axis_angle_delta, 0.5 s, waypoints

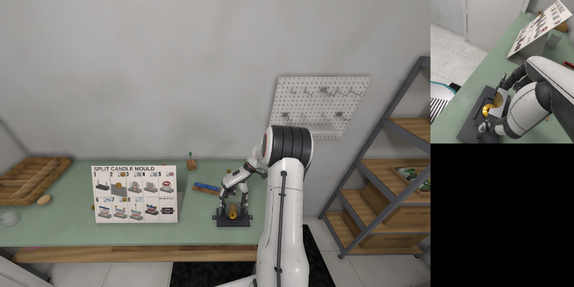R 493 -71 98, -32 6 -95, 20 98 0, 45, tips 21 21 176, 21 110 178, 9 64 89, -14 61 80, -31 59 72. Base. Head -13 37. Camera 8 136 856, 79 -19 -59, -23 -97 0

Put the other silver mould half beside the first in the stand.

position: 6.4 2.3 8.9; rotation: -0.04 -0.12 -0.99 18.2; gripper: 5.4; thumb: 0.0 -0.7 0.0; index: 0.0 0.7 0.0; middle: 0.0 -0.3 1.3; ring: 0.0 -0.4 0.7; little: 0.1 -0.2 0.7
base: -0.1 0.0 0.0
